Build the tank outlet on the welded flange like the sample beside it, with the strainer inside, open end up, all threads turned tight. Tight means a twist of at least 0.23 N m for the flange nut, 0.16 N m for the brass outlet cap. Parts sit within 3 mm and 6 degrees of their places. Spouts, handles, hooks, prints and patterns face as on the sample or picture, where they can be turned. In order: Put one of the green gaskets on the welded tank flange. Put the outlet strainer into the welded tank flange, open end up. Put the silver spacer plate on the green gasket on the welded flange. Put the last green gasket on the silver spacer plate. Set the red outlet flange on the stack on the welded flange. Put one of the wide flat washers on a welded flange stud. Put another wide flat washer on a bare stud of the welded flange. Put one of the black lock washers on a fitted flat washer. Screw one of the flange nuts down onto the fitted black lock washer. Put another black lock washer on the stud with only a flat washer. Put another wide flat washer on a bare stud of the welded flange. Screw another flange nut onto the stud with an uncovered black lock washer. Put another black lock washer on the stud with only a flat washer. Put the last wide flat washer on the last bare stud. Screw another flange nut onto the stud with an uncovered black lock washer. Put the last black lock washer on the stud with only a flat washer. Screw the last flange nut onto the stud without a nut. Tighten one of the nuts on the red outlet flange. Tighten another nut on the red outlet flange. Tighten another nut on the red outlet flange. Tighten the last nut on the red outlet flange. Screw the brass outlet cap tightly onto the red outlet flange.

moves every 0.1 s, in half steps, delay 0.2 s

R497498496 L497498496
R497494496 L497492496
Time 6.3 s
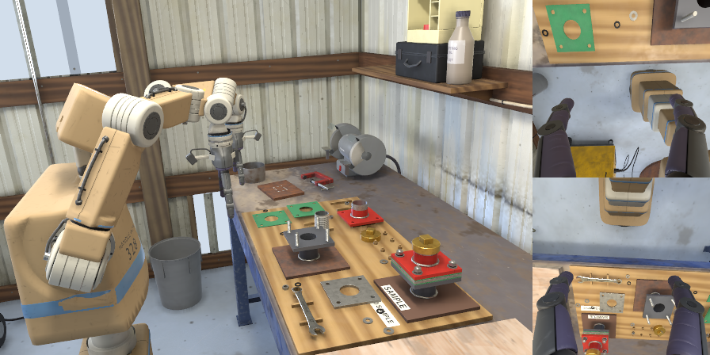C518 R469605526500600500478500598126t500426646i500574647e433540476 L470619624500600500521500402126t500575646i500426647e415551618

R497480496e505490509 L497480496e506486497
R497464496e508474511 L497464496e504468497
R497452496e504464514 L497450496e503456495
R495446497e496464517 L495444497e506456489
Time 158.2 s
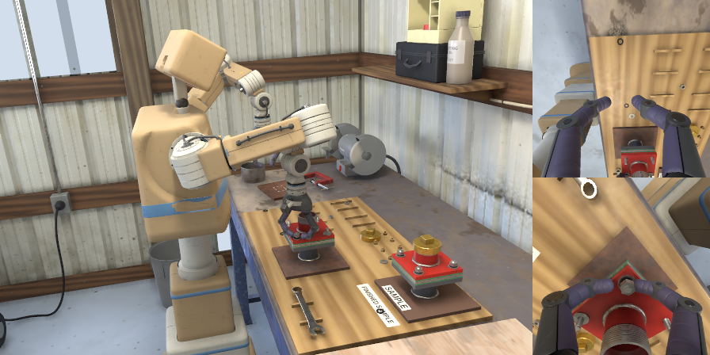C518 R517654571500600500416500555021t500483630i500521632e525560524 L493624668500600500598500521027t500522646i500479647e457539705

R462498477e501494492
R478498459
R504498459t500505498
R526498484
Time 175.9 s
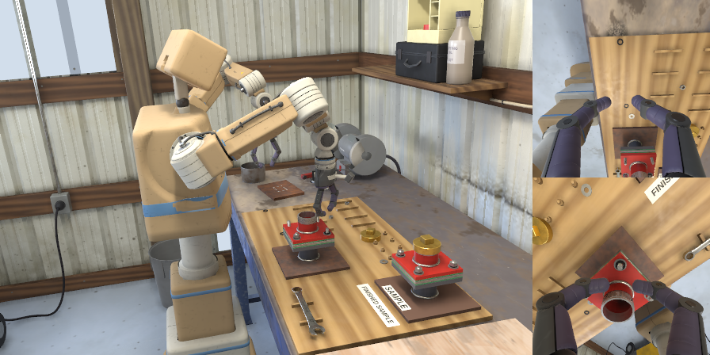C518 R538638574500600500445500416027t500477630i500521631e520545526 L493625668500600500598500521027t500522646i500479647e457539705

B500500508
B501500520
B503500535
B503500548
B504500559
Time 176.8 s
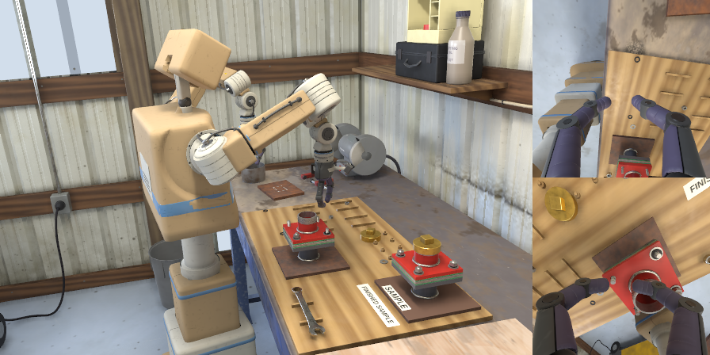C518 R538638598500600500465500406027t500477630i500521631e533545550 L474625679500600500591500542027t500522646i500479647e427539707

B505500568
B504500559
B503500548
B502500535
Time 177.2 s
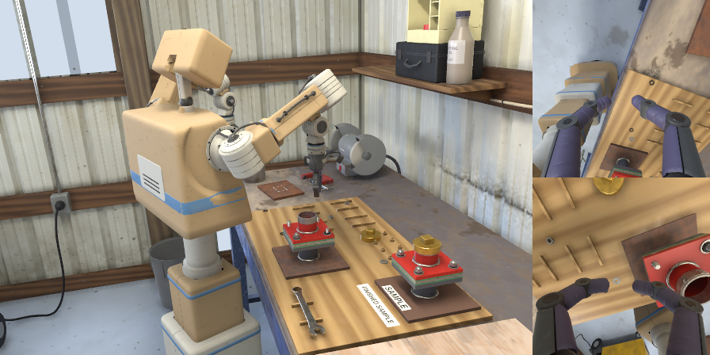C518 R534638619500600500485500401027t500477630i500521631e539545570 L455624686500600500580500560027t500522646i500479647e404539704

B501501522
hold
hold
hold
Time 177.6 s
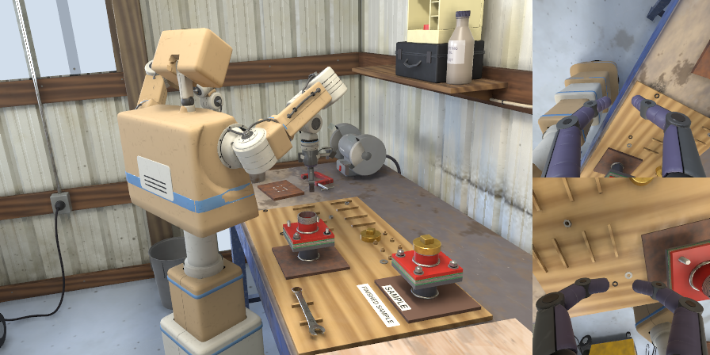C518 R531638628500600500494500400027t500477630i500521631e539545578 L445624687500600500574500567027t500522646i500479647e395539701

hold
hold
hold
R513506480t500497500i500504500
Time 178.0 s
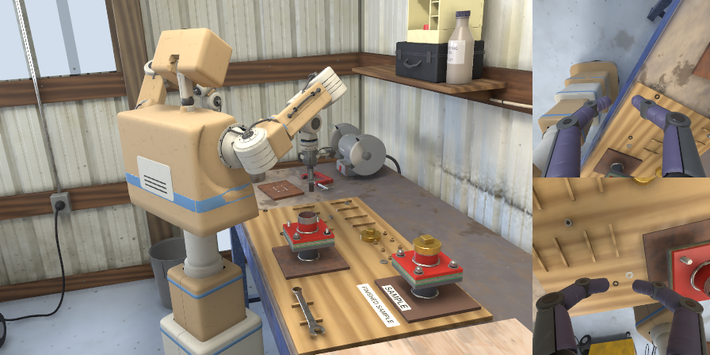C518 R531638628500600500494500400027t500477630i500521631e539545578 L446624687500600500574500567027t500522646i500479647e396539701

R531518461500498500500
R552532440
R566540424500496500500
R573546417500496500500
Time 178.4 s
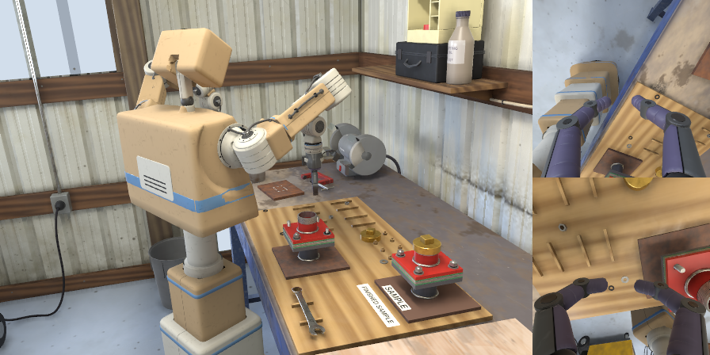C518 R537642621500600500495500400033t500475630i500525631e545547572 L445624687500600500574500567027t500522646i500479647e396539701

R574548412500496500500
R574548412500496500500e547546424
R574548412500496500500e545556419
R576548412500496498500e535554422
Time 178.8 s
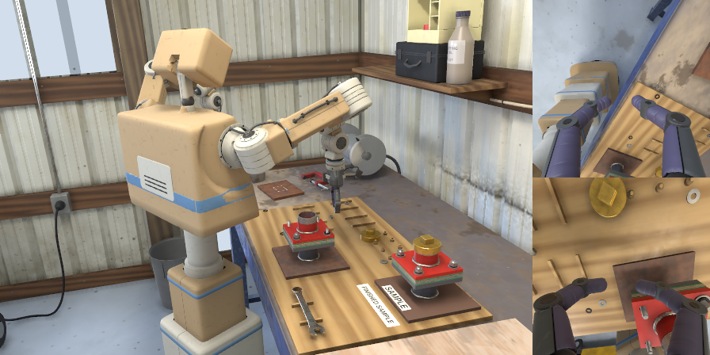C518 R553653604500600501498501400034t500475630i500525631e556554556 L446624687500600500574500567027t500522646i500479647e395539701

R576548412500496498500e525550426
R572546415e517548435
R571546417500496498500e511544438
R562540426500496498500e505538453
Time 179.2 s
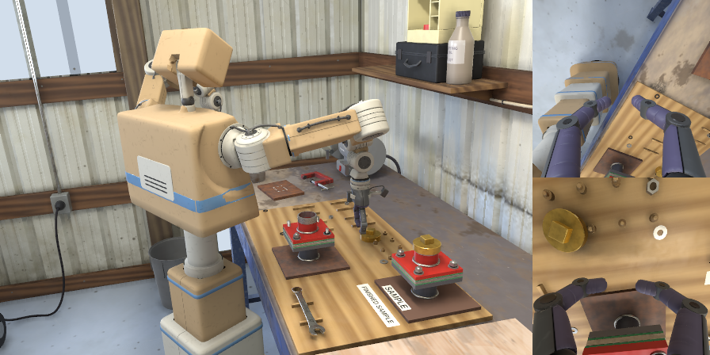C518 R570664585499600500500500400034t500475630i500525631e562565539 L446624687500600500574500567027t500522646i500479647e395539702

R548536442e503534467
R529532463500498498500e502532484
R512526484e504524497
R501514496
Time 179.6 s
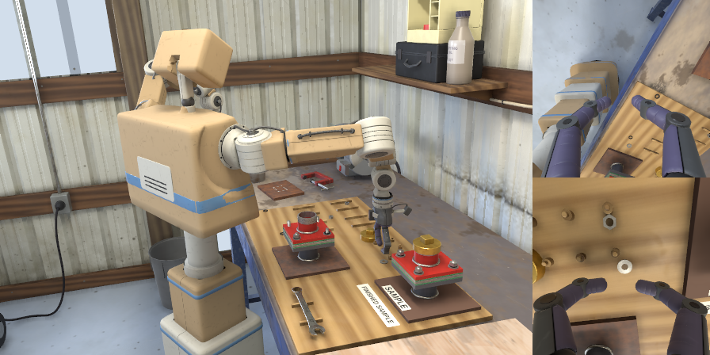C518 R580673573500600500503500400034t500475630i500525631e563573531 L446624687500600500574500567027t500522646i500479647e395539701

R498502500
R498496500500500500500
hold
hold
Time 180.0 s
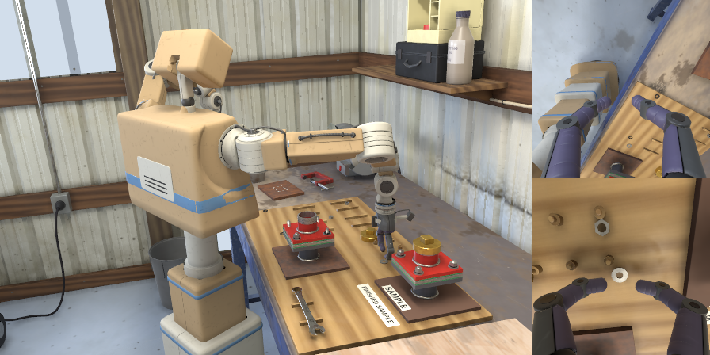C518 R581675572500600500503500400034t500475630i500525631e563574531 L446624687500600500574500567027t500522646i500479647e395539701

hold
hold
R496496501
R494496503
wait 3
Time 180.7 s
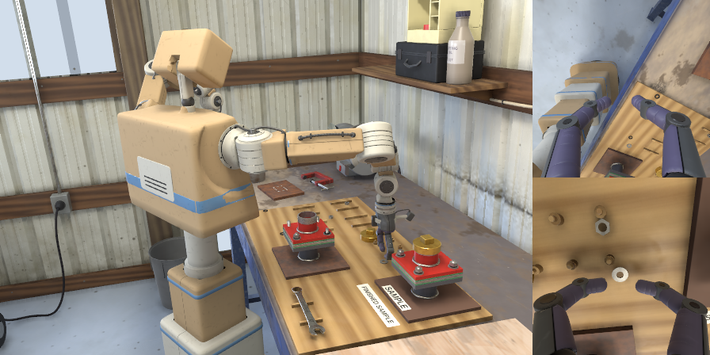C518 R581675573500600500503500400034t500475630i500525631e563574531 L446624687500600500574500567027t500522646i500479647e395539701

R498512500
R498526500
R498530500
R500524498
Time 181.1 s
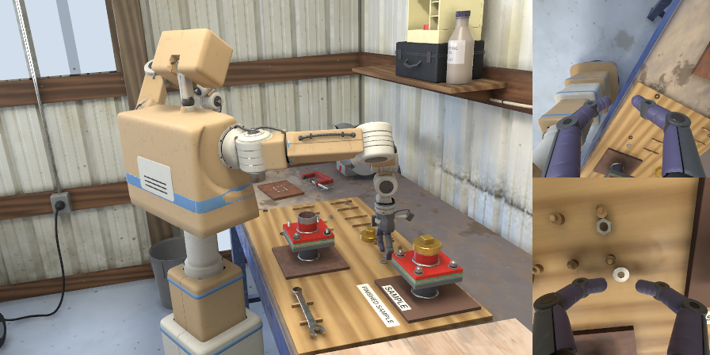C518 R581677573500600500503500400034t500475630i500525631e563576532 L446624687500600500574500567027t500522646i500479647e395539701

R498512498
hold
Rt500499500
hold
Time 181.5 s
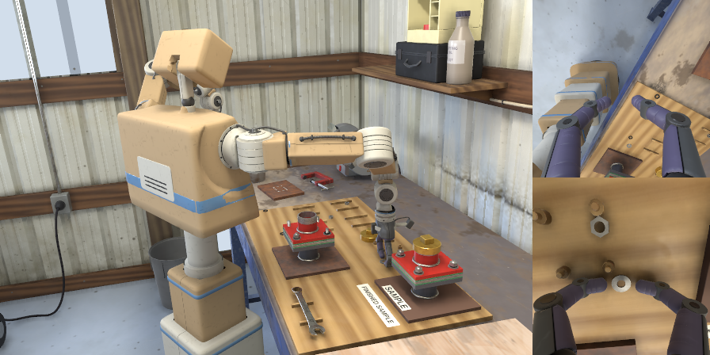C518 R581681573500600500503500400034t500475630i500525631e563578533 L446624687500600500574500567027t500522646i500479647e395539701

Rt500507500i500495500
Rt500506500
R498498498
R498500498t500502500i500495500
Ri500495500
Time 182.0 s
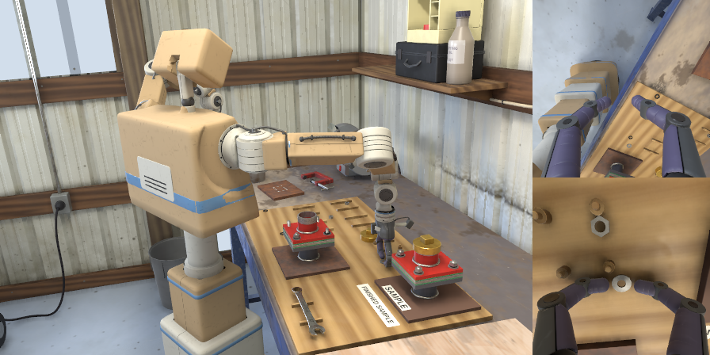C518 R581681573500600500503500400025t500480630i500521630e563578533 L446624687500600500574500567027t500522646i500479647e395539701

Rt500502500
Rt500503500i500495500
Rt500503500i500495500
Rt500500499i500498499
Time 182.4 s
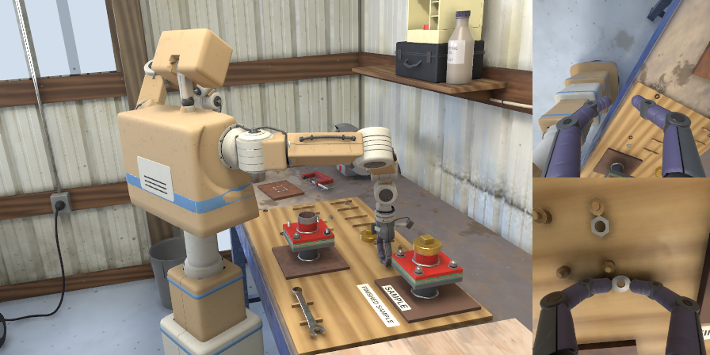C518 R581682573500600500503500400019t500481630i500517630e563578533 L446624687500600500574500567027t500522646i500479647e395539701

Rt500502498i500495497
hold
Rt500503499i500494498
Rt500504499
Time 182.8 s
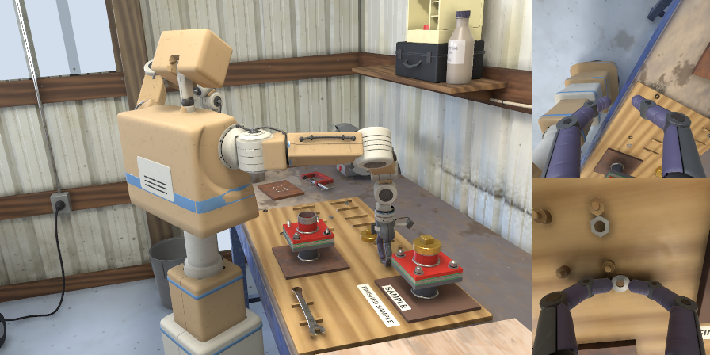C518 R581682573500600500503500400019t500481629i500516630e563578533 L446624687500600500574500567027t500522646i500479647e396539701

Ri500493498
Rt500505498i500492497
R498498498
R498496498
R498494500
R498490500
R496482501i500491496
R488470504500494500500
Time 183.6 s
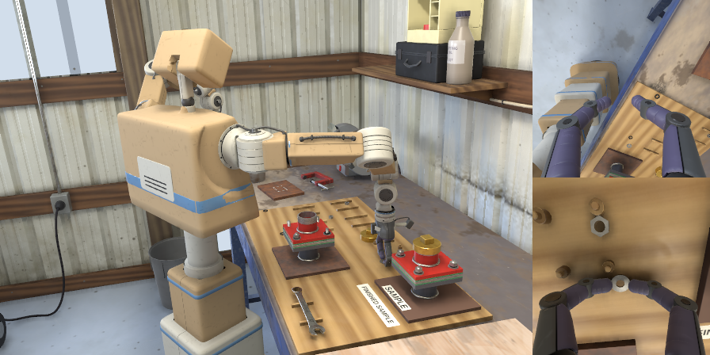C518 R581681573500600500503500400018t500481630i500516631e563578533 L446624687500600500574500567027t500522646i500479647e395539701

R477458511500486500500
R453448523500474500500
R429438537500460500500
R414434545498452500500
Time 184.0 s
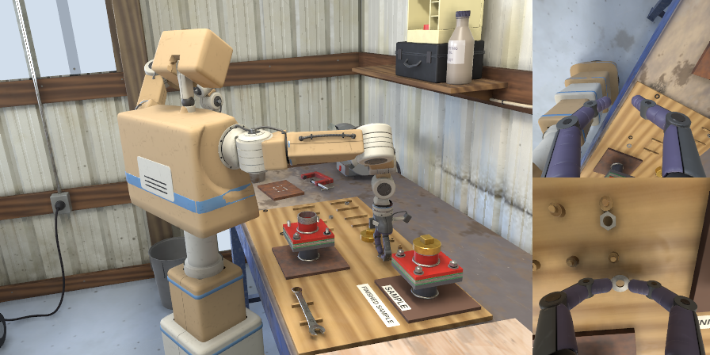C518 R578675575500600500510500401018t500481630i500516631e563573532 L446624687500600500574500567027t500522646i500479647e395539701

R408430548498448500500
R408430548500448502500
R410432548500450502500
R410434546498450502500e483450561
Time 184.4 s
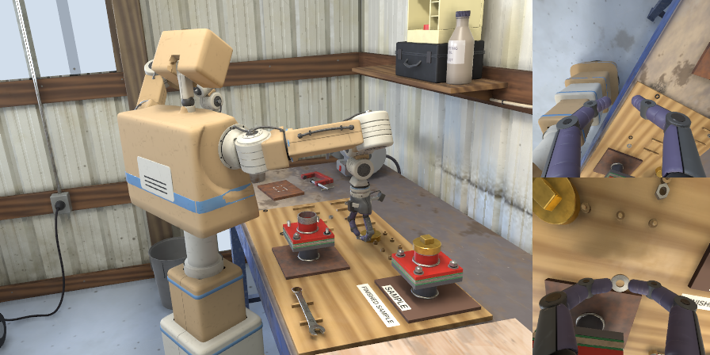C518 R560661584501600500544500410018t500481630i500516631e562565538 L446624687500600500574500567027t500522646i500479647e396539701

R413438543498452502500
R423444540500458502500
R440456529500466502500
R457468521498474500500
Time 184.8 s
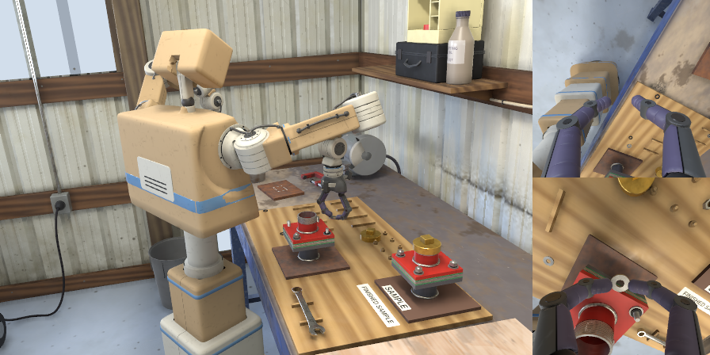C518 R542647594501600500573499432018t500481630i500516631e558555549 L446624687500600500574500567027t500522646i500479647e396539701

R471482512498484500500
R485492506
hold
R499498496502500502500
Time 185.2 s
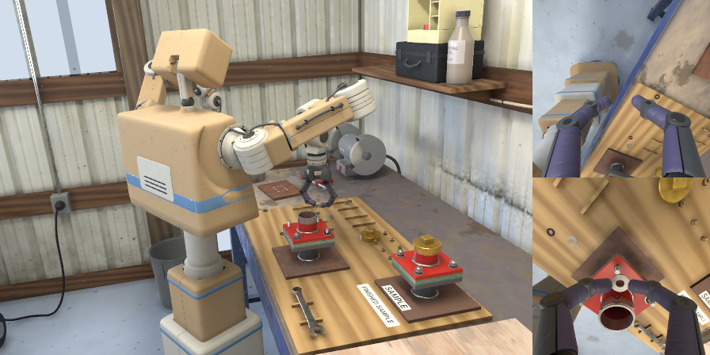C518 R533642599501600499583499445018t500481630i500516631e555551555 L446624687500600500574500567027t500522646i500479647e396539701

R499498496
hold
hold
hold
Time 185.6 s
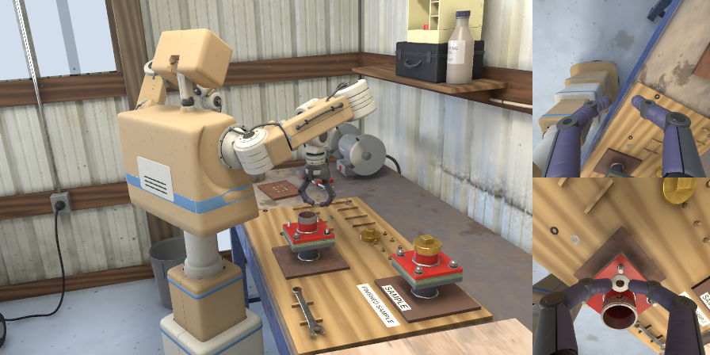C518 R533642599500600500583500445018t500481630i500516631e555552554 L446624687500600500574500567027t500522646i500479647e395539701

hold
R501500496
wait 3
R498506498
R498516498
R500524498
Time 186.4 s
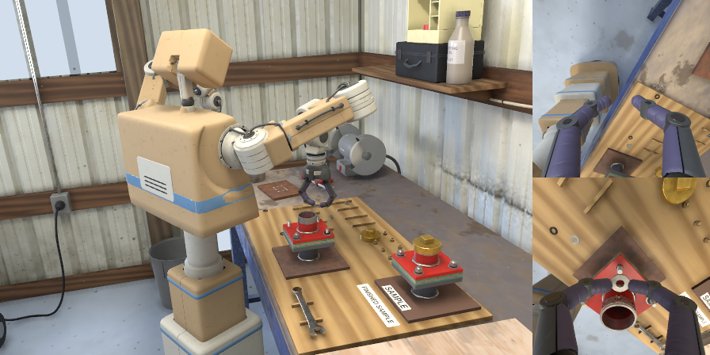C518 R533642598500600500583500445018t500481630i500516631e556552554 L446624687500600500574500567027t500522646i500479647e395539701

R500528498
R498526498
R498520498
R498516498
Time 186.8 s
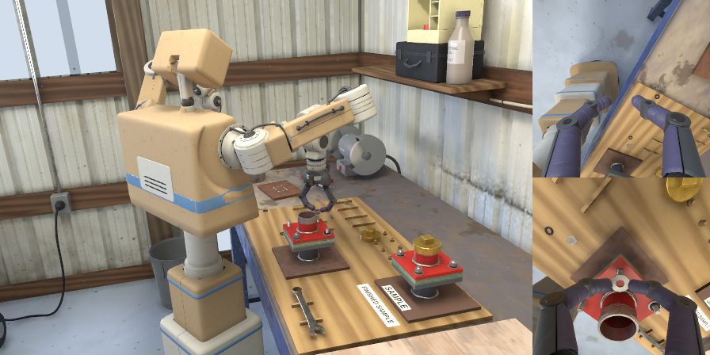C518 R533648599500600500583500445018t500481630i500516631e556556556 L446624687500600500574500567027t500522646i500479647e395539701

R500514498
R499514496
R498514498
R498512498
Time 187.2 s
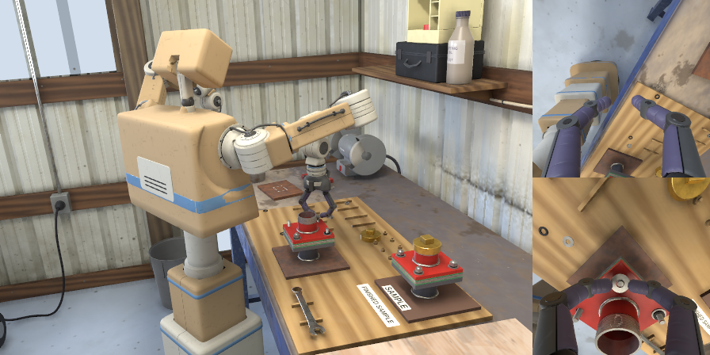C518 R533652599500600500583500445017t500481630i500515630e557559557 L446624687500600500574500567027t500522646i500479647e395539701

R500508498
R500504498
hold
hold
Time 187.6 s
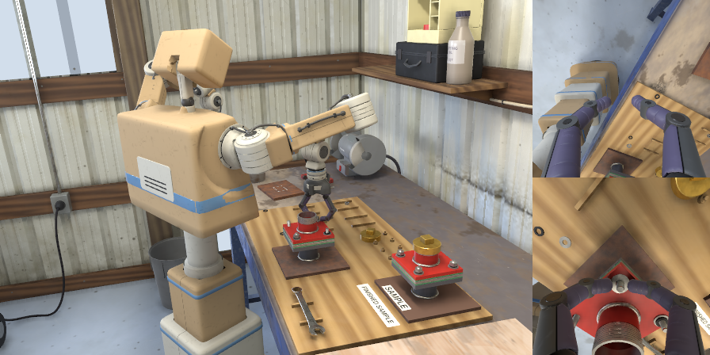C518 R533655599500600500583500445017t500481630i500515630e557561557 L446624687500600500574500567027t500522646i500479647e395539701

hold
Rt500503499i500495498
Rt500500499i500499500
Rt500498500i500502500
Rt500495500i500505500
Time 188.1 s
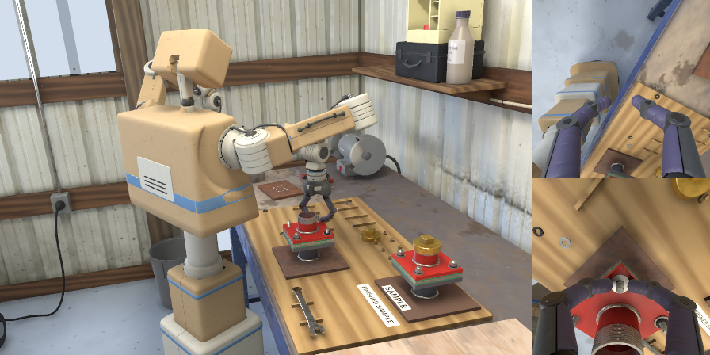C518 R533655599500600500583500445017t500481630i500515631e557561557 L446624687500600500574500567027t500522646i500479647e395539701

Rt500493500i500509500
Rt500496500i500507500
hold
hold
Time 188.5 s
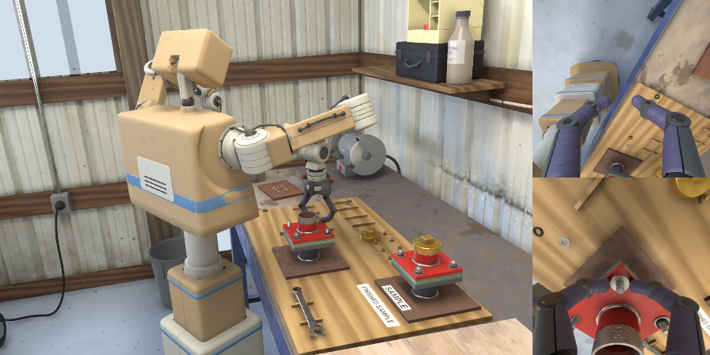C518 R533655599500600500583500445028t500476630i500521631e557561557 L446624687500600500574500567027t500522646i500479647e395539701

hold
hold
R501486496
R507468495500502500500
R532460487500512500500
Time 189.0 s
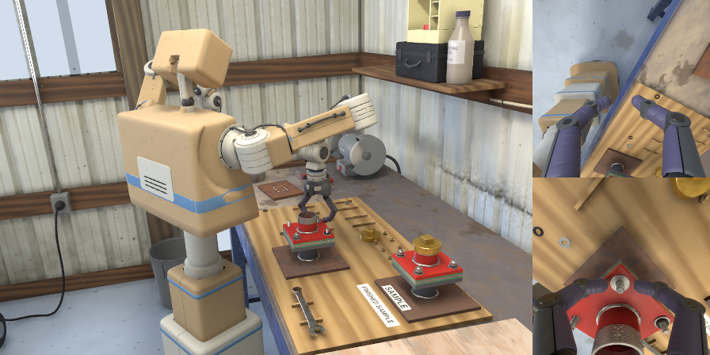C518 R534654598500600500583500445031t500476630i500523631e557560557 L446624687500600500574500567027t500522646i500479647e395539701

R567462476500528500500e509476448
R594480468500540500500
R606506464500544500500
R608528464498544500500
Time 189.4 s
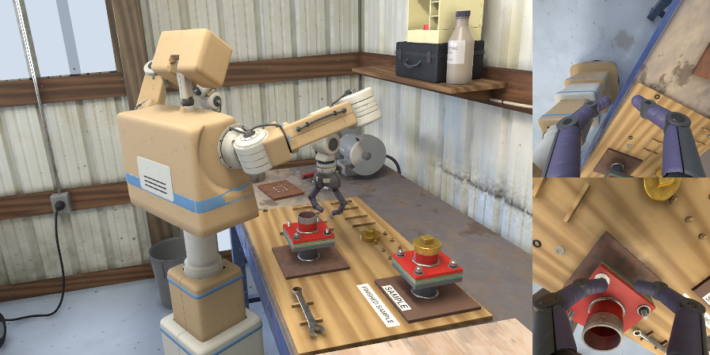C518 R546647595500600500572500431031t500476630i500523631e559556547 L445624687500600500574500567027t500522646i500479647e395539701

R604544466500542498500
R600552467500542498500
R600554467500542498500
R598552467500540498500
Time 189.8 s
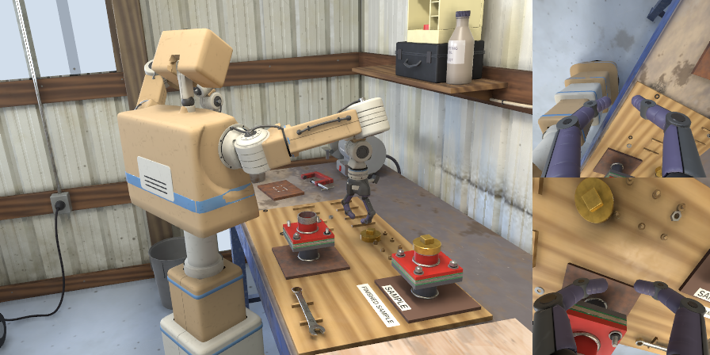C518 R569656588499600500546500411031t500476630i500523631e561563540 L446624687500600500574500567027t500522646i500479647e395539701

R594552468500540498500
R587548471499538496500
R573546475499534496500
R550538485502522498500
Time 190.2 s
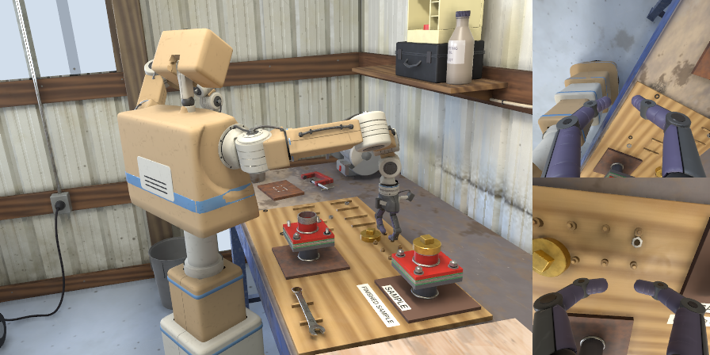C518 R590667581499600499518499402031t500476630i500523631e562572542 L446624687500600500574500567027t500522646i500479647e395539701

R525532492502510498500
R506520499
R498508500500502498500
hold
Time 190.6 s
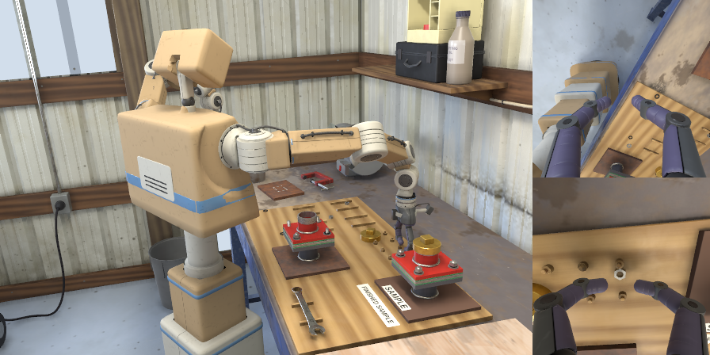C518 R598675579499600500508500400031t500476630i500523631e561578546 L446624687500600500574500567027t500522646i500479647e395539701

hold
hold
R498498498
R498500498
R496512499500498498500
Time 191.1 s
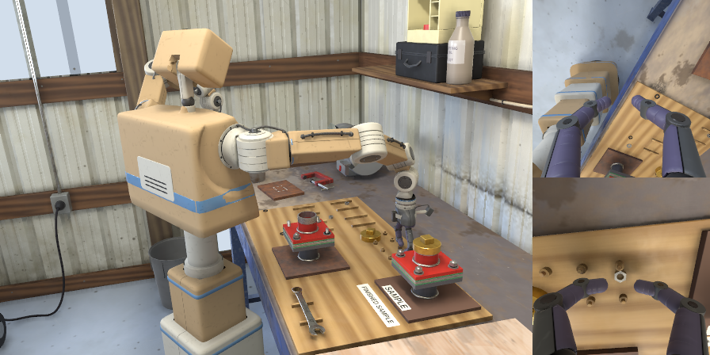C518 R597675579499600500507500400031t500476630i500523631e561578547 L446624687500600500574500567027t500522646i500479647e395539701

R494524501
R494526501
R496522499
R498510498
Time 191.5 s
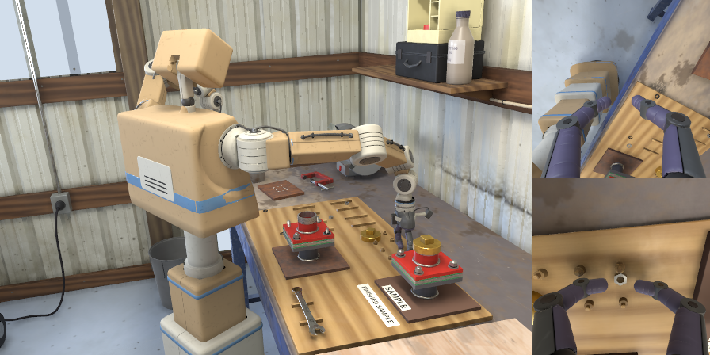C518 R597679579500600499508499400031t500476630i500523631e561581548 L446624687500600500574500567027t500522646i500479647e395539701

R498502498
hold
hold
Rt500507500i500495500
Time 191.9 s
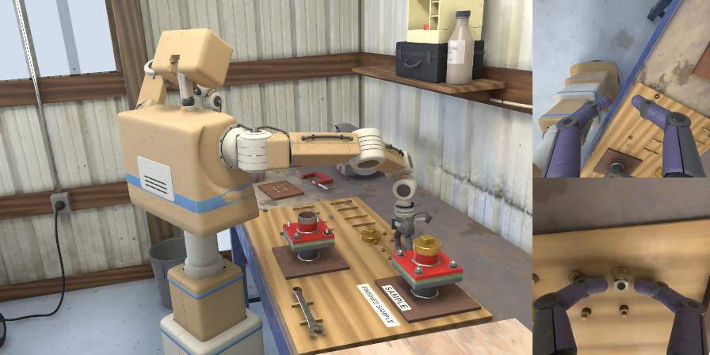C518 R597682579500600500508499400031t500476630i500523630e561583548 L446624687500600500574500567027t500522646i500479647e395539701

hold
hold
Ri500495500
R496498499i500496500
Rt500496501i500496501
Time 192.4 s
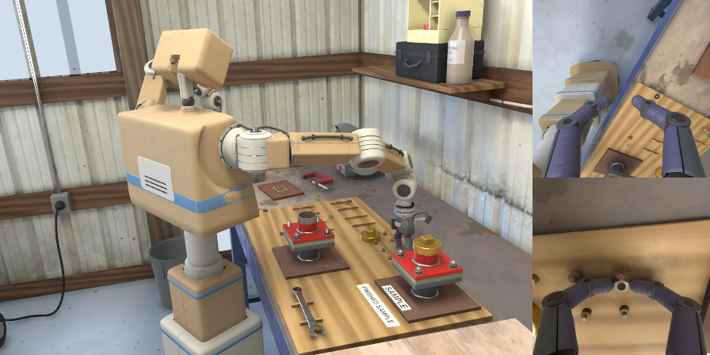C518 R597682579500600500508500400019t500482629i500518630e561583548 L446624687500600500574500567027t500522646i500479647e395539701

Ri500496501
R498500498i500496501
R498500498i500495500
Ri500495500
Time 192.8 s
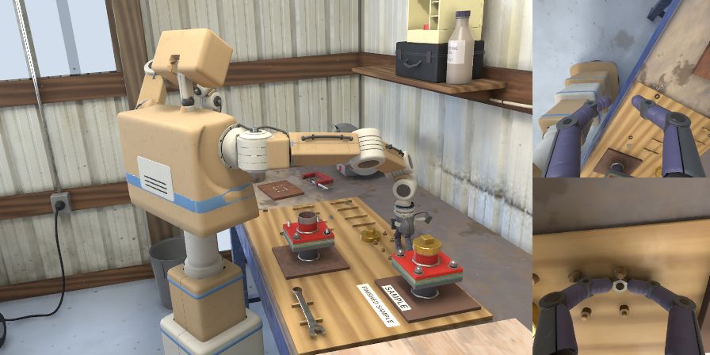C518 R597682579500600500508500400017t500480630i500514630e561583548 L446624687500600500574500567027t500522646i500479647e395539701

R498498498i500495500
Rt500502500i500499500
Rt500505499i500497498
Rt500507498i500495497
Ri500493496
Rt500506498i500492496
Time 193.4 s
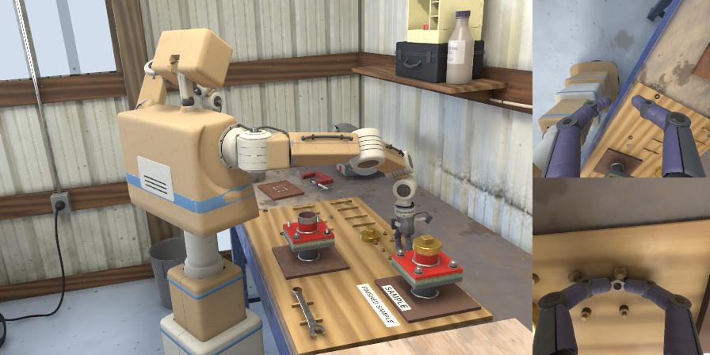C518 R597682579500600500508500400013t500481630i500511630e561583548 L446624687500600500574500567027t500522646i500479647e396539701

Rt500506498i500491496
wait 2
R498496498
R496494499
R496490499
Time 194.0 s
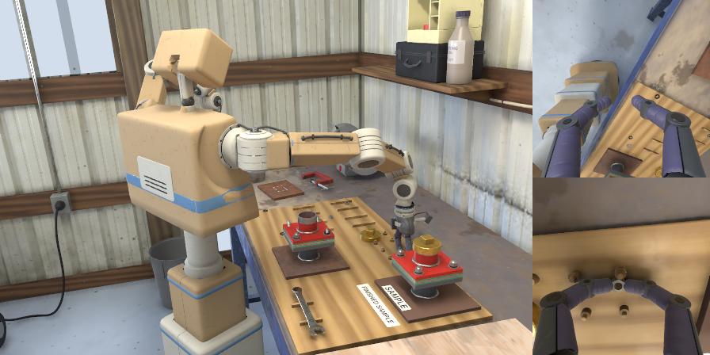C518 R597681579500600500508500400012t500482630i500510631e561583548 L446624687500600500574500567027t500522646i500479647e395539701

R496484499
R490472497502502500500
R475462496502508500500
R448452493500516500500
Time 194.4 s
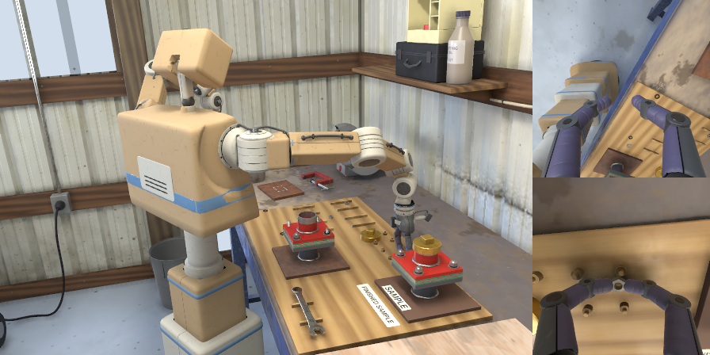C518 R597679579500600500507500400012t500482630i500511631e561580546 L446624687500600500574500567027t500522646i500479647e395539701

R424448491498524500500
R410444491500528502500
R404442490500530502500
R402442490500530502500
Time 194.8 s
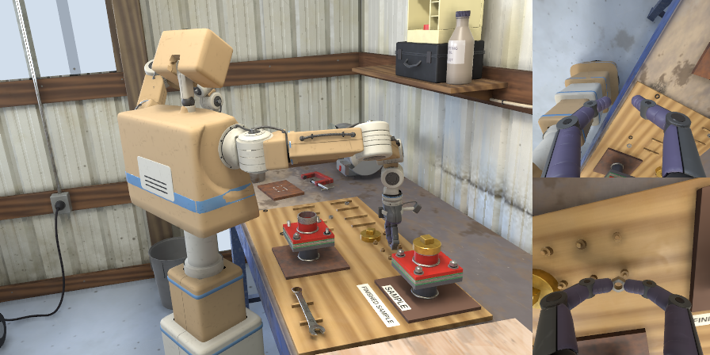C518 R583668578501600500492501400012t500482630i500511631e563573534 L446624687500600500574500567027t500522646i500479647e395539701

R402442490498530502500e495464482
R402442492498530502500e495448491
R400442491498530502500e492444501
R404444490498530502500e491444507
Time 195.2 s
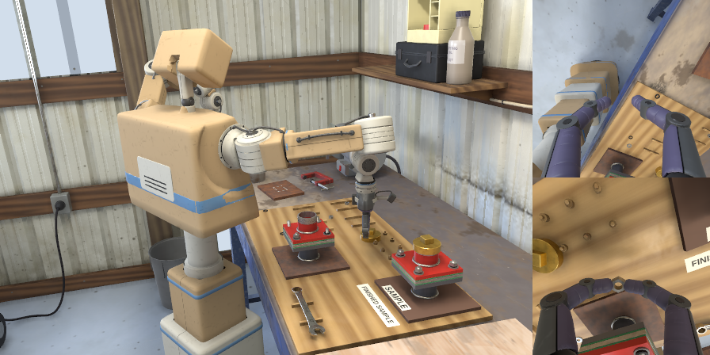C518 R562656576502600501470501405012t500482630i500511631e562565527 L446624687500600500574500567027t500522646i500479647e396539701

R407446489499530504500e490450512
R420454492499524504500e490462516
R436464493498520502500
R455476495498514502500
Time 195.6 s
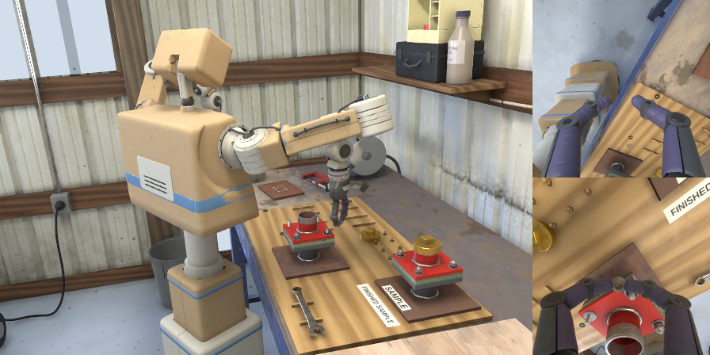C518 R544645574501600501452501412012t500482630i500511631e560555528 L446624687500600500574500567027t500522646i500479647e396539701

R469488494498510502500
R485494496
hold
R498498498
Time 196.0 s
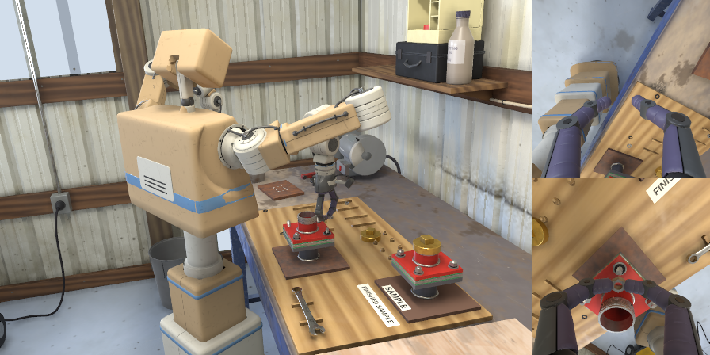C518 R537642574501600500445501417012t500482630i500511631e559553530 L446624687500600500574500567027t500522646i500479647e396539701

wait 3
R498498500
R496498501
hold
hold
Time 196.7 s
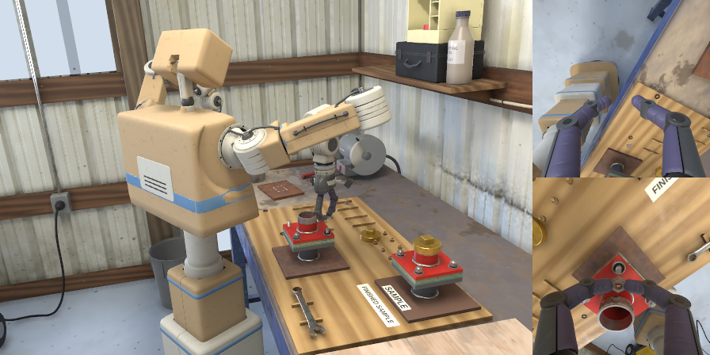C518 R537642574500600500445500416012t500482630i500511631e559553530 L446624687500600500574500567027t500522646i500479647e396539701

hold
R500506498
R500514500
R500522500
